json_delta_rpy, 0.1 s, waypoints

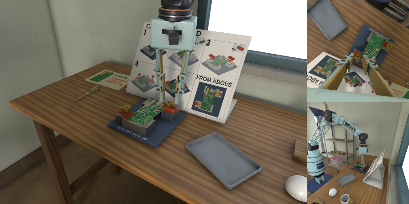R 943 64 97, 0 0 -100, -33 94 0, 36. Camera 388 -218 440, 73 45 -51, 54 -84 1

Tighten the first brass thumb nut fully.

{"arm": {"position": {"x": -0.1, "y": 0.0, "z": -14.5}, "rotation": {"roll": 0.1, "pitch": -0.5, "yaw": 0.1}, "grip": 0.08}}
